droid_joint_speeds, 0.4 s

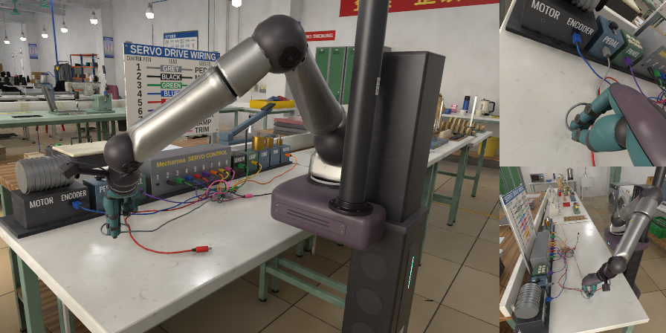R joints -92 54 -38 86 -10 47 101, 376 445 48, 2 5 -100, 90 -45 0, 0, tips 15 39 126, 24 50 126, 7 52 126, -10 42 57, -22 42 52. Torso joints 640. Base. Camera -340 811 403, 63 -74 -25, -75 -66 4

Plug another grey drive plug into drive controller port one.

[-0.10, -0.04, -0.05, 0.32, 0.00, -0.20, 0.12, 1.00, 0.000, 0.000, 0.000, 0.000, 0.000, 0.000, 0.000, 0.000, 0.000, 0.000, 0.000, 0.000, 0.000, 0.000, 0.000, 0.000, 0.000, 0.000, 0.000]
